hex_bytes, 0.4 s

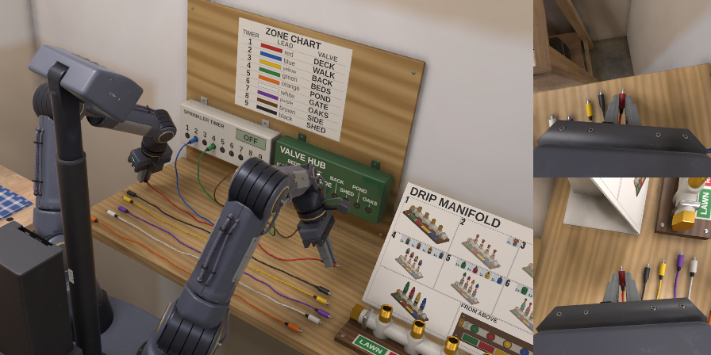R 223 968 1239, 40 91 -14, -35 1 -94, 11. L -283 978 1587, -27 91 32, 76 0 65, 11. Base. Camera 1026, 4 52 86, 100 -7 0

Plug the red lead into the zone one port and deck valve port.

72566955799A80C4ACFFF8C38E460A674806B56FFF800800800
